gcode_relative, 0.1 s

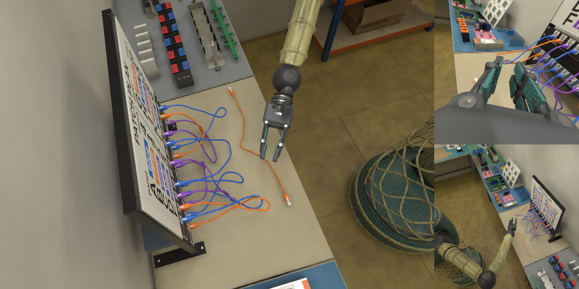R 768 -256 990, 64 68 -35, 73 -68 0, 25. Base. Camera 981 39 1757, -11 -46 -88, -89 43 -12

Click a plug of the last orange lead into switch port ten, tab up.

G91 G1 X-3.1 Y6.3 Z-8.2 A0.0 B0.1 C2.8 S24.8
